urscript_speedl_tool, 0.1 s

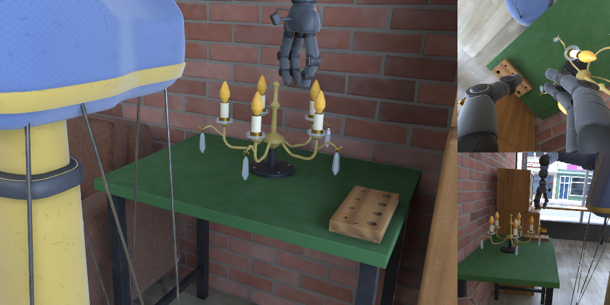R 176 178 1128, 0 100 0, -35 0 94, 42, tips 0 -33 176, 15 31 178, -15 32 178. Base. Camera 520, 1 32 95, 100 -2 0

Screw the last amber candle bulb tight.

halt
